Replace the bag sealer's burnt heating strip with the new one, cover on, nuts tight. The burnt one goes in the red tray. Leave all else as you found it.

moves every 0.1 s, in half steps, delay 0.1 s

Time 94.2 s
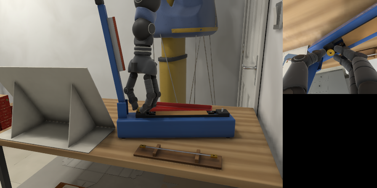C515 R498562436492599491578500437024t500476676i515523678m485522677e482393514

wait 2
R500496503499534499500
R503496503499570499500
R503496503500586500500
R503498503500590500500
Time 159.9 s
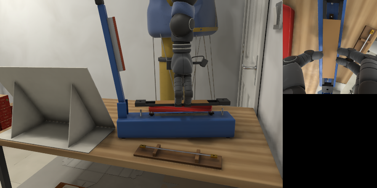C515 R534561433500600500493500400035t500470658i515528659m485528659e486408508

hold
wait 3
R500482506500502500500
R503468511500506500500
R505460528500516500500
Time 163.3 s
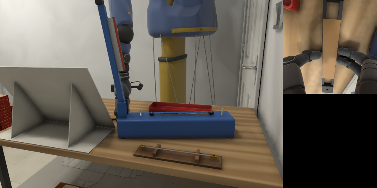C515 R479589474500600502494502400045t500465658i515532658m485532658e478399516

Rm500504502
Rt500501500
Ri500504502m500504502
hold
Rm500504502
R503492500
R503480500t500503500i500499502m500499502
R501468501t500510501i500488501m500488501
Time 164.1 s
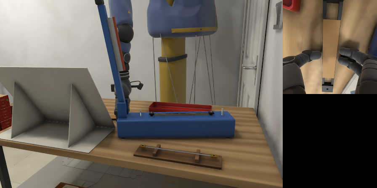C515 R480588474500600502494502400048t500465658i515536660m485536660e478399516

R506456503t500512501i500487500m500487500
R525438500i500488499m500488499
R547424496t500501499i500499499m500498499
R569422491500502500500t500498500i500497500m500497500
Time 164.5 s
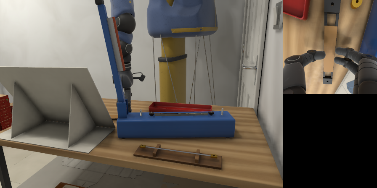C515 R483578474500600502494502400023t500477659i515523660m485523660e477392520

R591424484t500500499m500498500
R601432474500502500500t500503500
R603442463t500503499i500497499m500497499
R602456447500502500500t500507497i500494497m500493497e507530482
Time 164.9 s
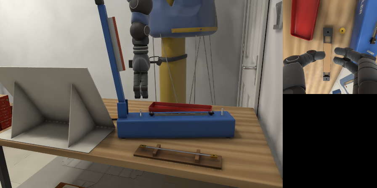C515 R502562469500600501492501400022t500477658i515521660m485521660e475383524

R598468434t500501499i500498499m500499499
R591478421t500499501i500501501m500502501
R588486416500498500500
R590490414497498500500m500502501
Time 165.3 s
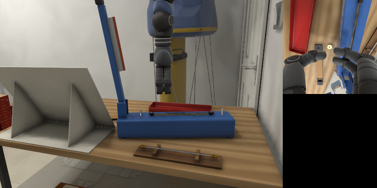C515 R523556453500600501492501400018t500479658i515519659m485519659e478390519

R590492420497498500500
R582496433499498501500
R571500447499498501500
R550506468
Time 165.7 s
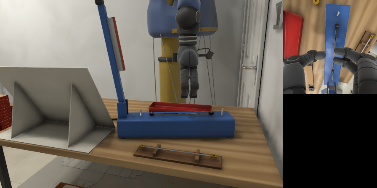C515 R541555437500600501493501400020t500478658i515520660m485520660e485405510

R528512486
R513508496
hold
hold
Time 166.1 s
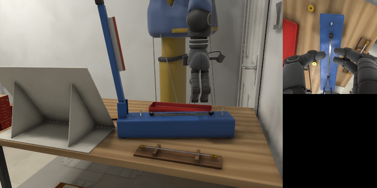C515 R547558433500600500494500400020t500478658i515520660m485520660e488413506

hold
hold
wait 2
R487498501
R473502501
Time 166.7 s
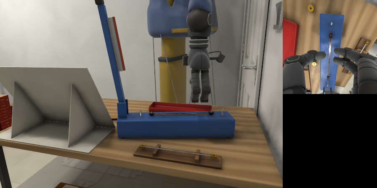C515 R547558433500600500494500400020t500478658i515520660m485520660e488413506

R459508501
R452516500
R453526501
R460534503
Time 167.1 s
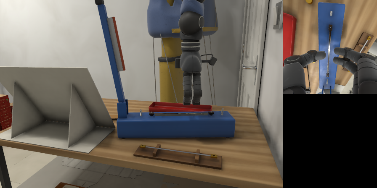C515 R539560432500600500494500400020t500478658i515520660m485520660e487411507

R476534501
R489530503499498501500
R497522503
R500514503
